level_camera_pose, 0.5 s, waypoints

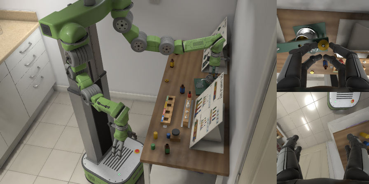R -140 1178 927, 0 100 0, 54 0 84, 126, tips 18 -74 147, 18 74 147, -18 74 147, -18 -74 147. L 425 1175 1495, 0 100 0, -22 0 -98, 28, tips 19 22 147, 18 -21 146, -18 -9 142, -18 9 142. Base. Camera 1350, -4 66 75, 100 6 0
R465795482500600500554500584126t500500500i500500500m500500500r500500500 L606794624500600500478500402028t500500500i500500500m500500500r500500500 B500500500

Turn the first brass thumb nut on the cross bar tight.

L608794620500600500575500434034t500503500i500496500m500485504r500515504
